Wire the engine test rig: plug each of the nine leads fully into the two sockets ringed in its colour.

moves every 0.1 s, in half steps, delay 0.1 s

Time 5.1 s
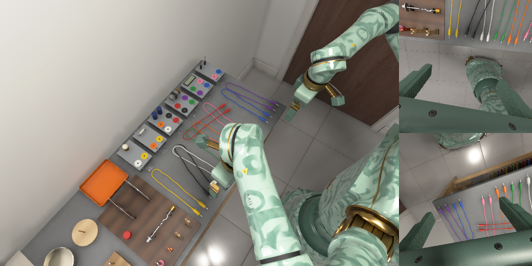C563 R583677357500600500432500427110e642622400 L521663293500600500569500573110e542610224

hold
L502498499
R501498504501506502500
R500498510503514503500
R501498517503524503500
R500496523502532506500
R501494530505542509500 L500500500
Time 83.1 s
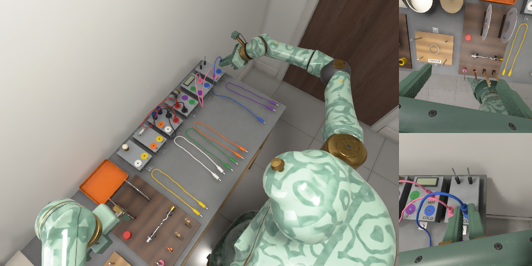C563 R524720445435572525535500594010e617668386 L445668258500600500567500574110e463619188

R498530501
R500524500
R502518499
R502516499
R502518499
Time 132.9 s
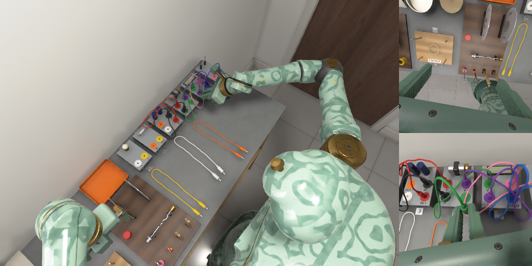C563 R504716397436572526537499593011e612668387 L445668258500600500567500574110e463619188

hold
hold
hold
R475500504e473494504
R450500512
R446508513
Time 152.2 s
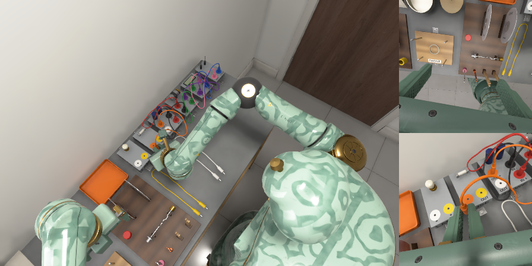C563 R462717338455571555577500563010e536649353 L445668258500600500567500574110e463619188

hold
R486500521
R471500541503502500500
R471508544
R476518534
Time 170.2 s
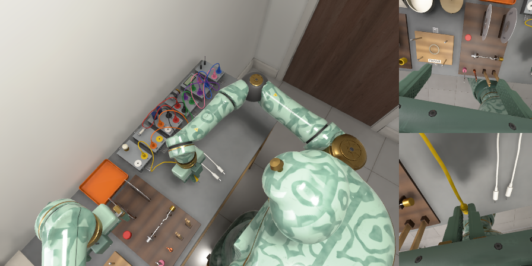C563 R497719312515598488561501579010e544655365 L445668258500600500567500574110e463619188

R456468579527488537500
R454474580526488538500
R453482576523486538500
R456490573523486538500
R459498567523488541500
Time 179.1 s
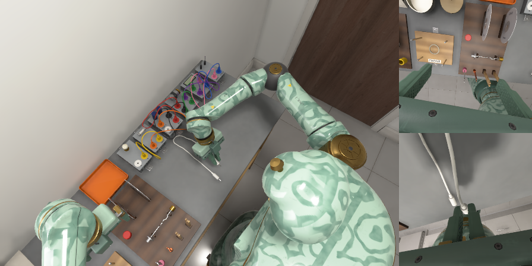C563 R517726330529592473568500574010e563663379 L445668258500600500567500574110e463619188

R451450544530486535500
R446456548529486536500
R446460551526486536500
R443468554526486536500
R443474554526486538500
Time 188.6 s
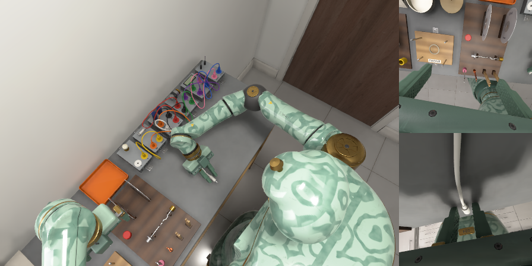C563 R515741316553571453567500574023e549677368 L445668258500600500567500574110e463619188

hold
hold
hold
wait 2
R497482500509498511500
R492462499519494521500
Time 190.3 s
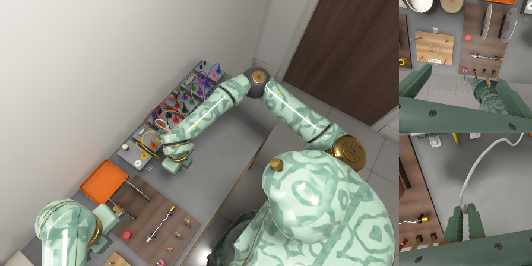C563 R482713318494600504554500584010e542647360 L445668258500600500567500574110e463619188

R410494513526492546500
R416502514526492546500
R428516512525492547500
R440526512524490545500
R459530510520492538500
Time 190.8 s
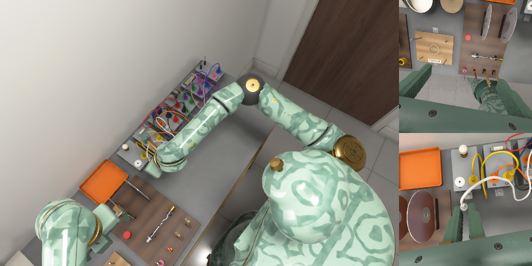C563 R458712322455586525548500588010e537647354 L445668258500600500567500574110e463619188

R478528508513494528500
R493518503507496515500
R498506501
hold
R502502499500500500500
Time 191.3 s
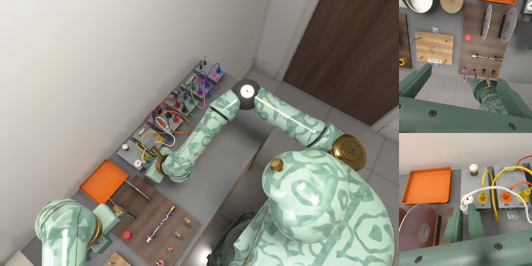C563 R452717323436571531543500590010e536652353 L445668258500600500567500574110e463619188

hold
hold
R480498513
R459500525
R454508526
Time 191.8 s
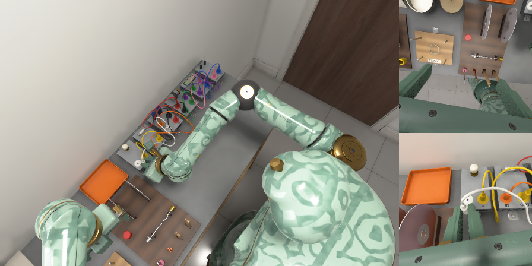C563 R450717324436571531543500590010e535653353 L445668257500600500567500574110e463619188

R461518521
R477532513
R493542503
R500536500
R500526500501500502500
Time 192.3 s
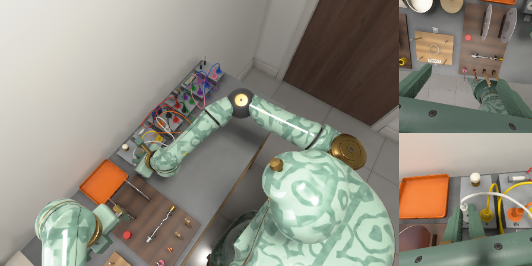C563 R441724329436571531543500590010e533661351 L445668258500600500567500574110e463619188

R500518500
R502516499
R503522500
R501528504
R503528503
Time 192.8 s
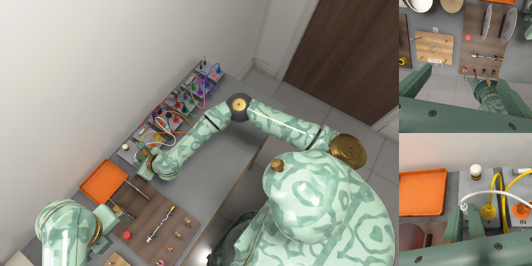C563 R441730329436570531543500590010e532665350 L445668257500600500567500574110e463619188

R501532502
R501528502
hold
R500516503
R500504503
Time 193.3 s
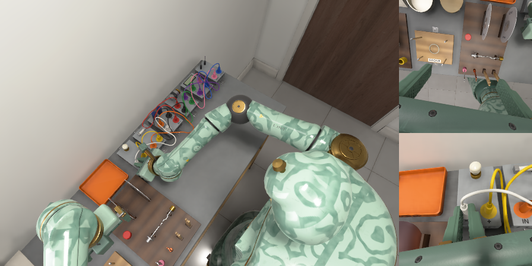C563 R441732329434568532543500590010e532666350 L445667257500600500567500574110e463619188

R501502502
hold
R501502502
hold
R501502502499500498510
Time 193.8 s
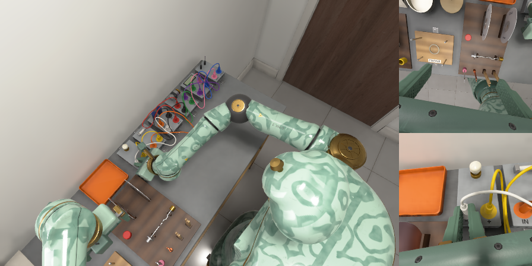C563 R441732329435570531543500590010e532666350 L445668257500600500567500574110e463619188

hold
hold
hold
R504494499
R513482494
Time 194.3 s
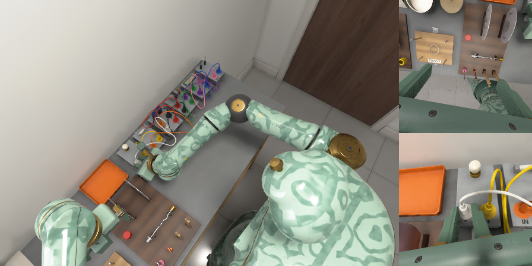C563 R441732329436570530543500590020e533666350 L445668258500600500567500574110e463619188

R526468487
R542464479
R552470476e510458512
R536484484
hold
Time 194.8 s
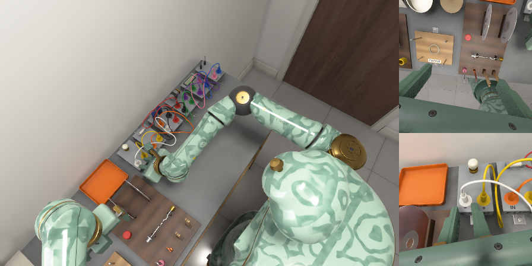C563 R450725325436570530543500590020e535658354 L445668258500600500567500574110e463619188

hold
hold
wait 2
R502500499
hold
hold
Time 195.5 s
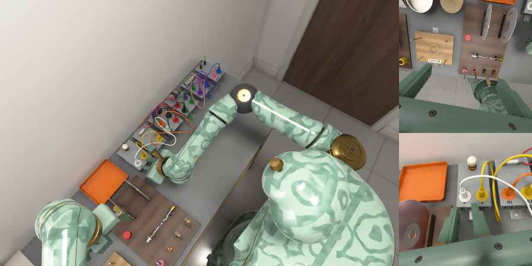C563 R451725324436571531543500590020e535657354 L445668258500600500567500574110e463619188

R502498499
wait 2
R522472495500502500539
R546442494500504500500
R572420504500506500500
R591410517500506500500
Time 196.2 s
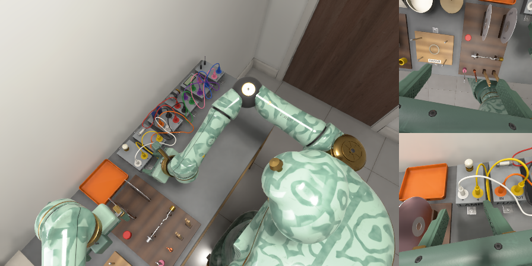C563 R458717323437570532545500589059e537652355 L445668258500600500567500574110e463619188

R602412531500506500500
R605418541500506500500
R608426552e601436552
R608430557499504498500
R609434562
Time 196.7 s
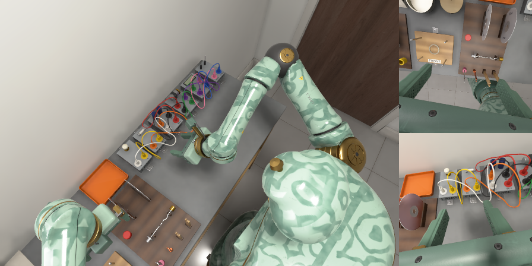C563 R486694334437570534548500588059e558632369 L445668258500600500567500574110e463619188

R605440564502504499500
R588452555502504499500
R567466541
R536482522
R512494508
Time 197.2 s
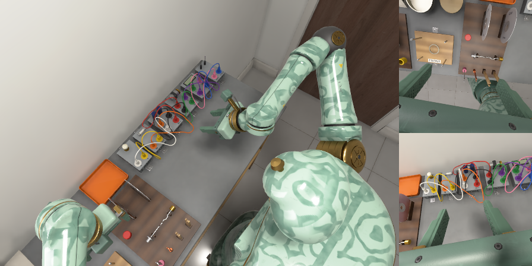C563 R509682348438570536550500586059e590628379 L445668258500600500567500574110e463619188

hold
R500498500500502500500
R502498499
hold
hold
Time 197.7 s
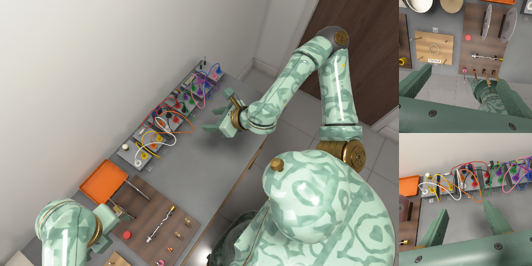C563 R509681348439570536551500586059e592628379 L445668258500600500567500574110e463619188

hold
hold
hold
hold
hold
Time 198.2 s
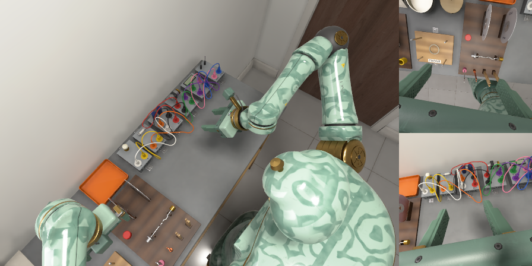C563 R509681348439570536551500586059e592628379 L445668258500600500567500574110e463619188

hold
hold
hold
hold
hold
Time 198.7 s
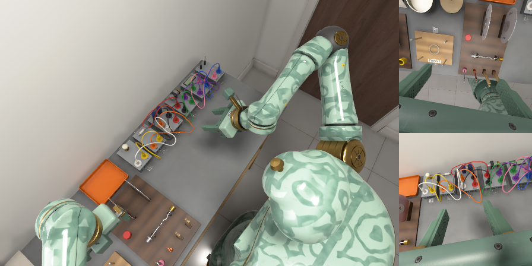C563 R509681348439570536551500586059e592628379 L445668258500600500567500574110e463619188

done
